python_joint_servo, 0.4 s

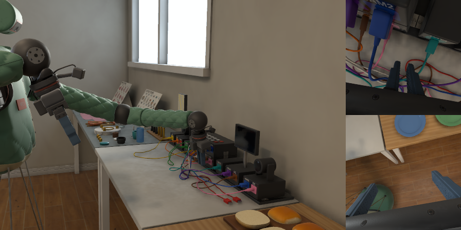R joints 102 116 -79 144 -83 83 -162, 394 -525 352, 41 8 -91, 20 -98 0, 110. L joints 67 25 -71 84 55 -97 69, 898 87 67, 16 15 -98, 29 -95 -10, 14. Torso joints 634. Base. Camera 499 -1392 549, 17 97 -17, 99 -17 2
right.servo_j([1.783, 2.018, -1.377, 2.514, -1.451, 1.451, -2.829])
right.gripper.move(0.110)
left.servo_j([1.167, 0.441, -1.237, 1.466, 0.966, -1.696, 1.205])
left.gripper.move(0.014)
torso.move(0.634)
base.move(0.000, 0.000, 0.000)

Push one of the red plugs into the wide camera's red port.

left.servo_j([1.131, 0.443, -1.238, 1.450, 0.985, -1.630, 1.089])
